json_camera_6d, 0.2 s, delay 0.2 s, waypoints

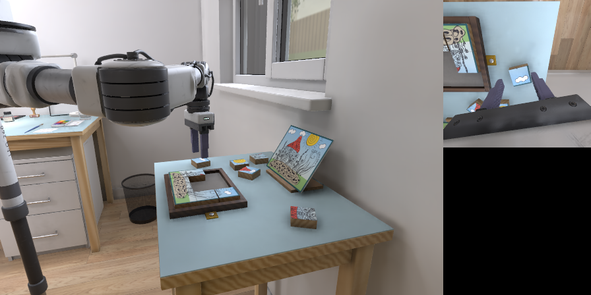R -66 11 773, 2 96 27, -47 -23 85, 58. Base. Camera 1013, -2 -96 -28
{"arm": {"position": [-0.066, 0.011, 0.773], "rotation": [-0.882, 0.144, -0.448, -0.471, -0.233, 0.851], "gripper": 0.058}, "base": [0.000, 0.000, 0.000]}

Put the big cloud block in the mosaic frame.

{"arm": {"position": [-0.065, 0.012, 0.782], "rotation": [-0.879, 0.148, -0.453, -0.477, -0.234, 0.847], "gripper": 0.058}, "base": [0.000, 0.000, 0.000]}
